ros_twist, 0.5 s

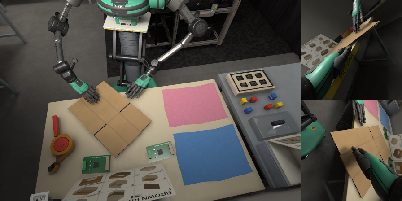R 457 -205 824, 11 -27 -96, 15 96 -25, 29, tips 56 104 74, 27 143 97, 4 153 102, -18 145 97, -40 121 88. L 348 114 760, 31 -20 -93, -77 52 -37, 28, tips 56 -104 74, 27 -143 96, 5 -150 107, -18 -145 97, -39 -120 89. Base. Camera 965 289 1711, -51 -7 -86, -14 99 0

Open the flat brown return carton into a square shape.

right_twist: {linear: {x: 0.000, y: 0.000, z: 0.000}, angular: {x: 0.00, y: 0.00, z: 0.00}}
right_gripper: {position: 0.014}
right_thumb: {thumb_x: 0.000, thumb_y: 0.000, thumb_z: 0.000}
right_index: {index_x: 0.000, index_y: 0.000, index_z: 0.000}
right_middle: {middle_x: 0.000, middle_y: 0.000, middle_z: 0.000}
right_ring: {ring_x: 0.000, ring_y: 0.000, ring_z: 0.000}
right_little: {little_x: 0.000, little_y: 0.000, little_z: 0.000}
left_twist: {linear: {x: 0.000, y: 0.000, z: -0.008}, angular: {x: 0.00, y: 0.00, z: 0.00}}
left_gripper: {position: 0.028}
left_thumb: {thumb_x: 0.000, thumb_y: 0.000, thumb_z: 0.000}
left_index: {index_x: 0.000, index_y: 0.000, index_z: 0.000}
left_middle: {middle_x: 0.000, middle_y: 0.000, middle_z: 0.000}
left_ring: {ring_x: 0.000, ring_y: 0.000, ring_z: 0.000}
left_little: {little_x: 0.000, little_y: 0.000, little_z: 0.000}
cmd_vel: {linear: {x: 0.000, y: 0.000}, angular: {z: 0.000}}
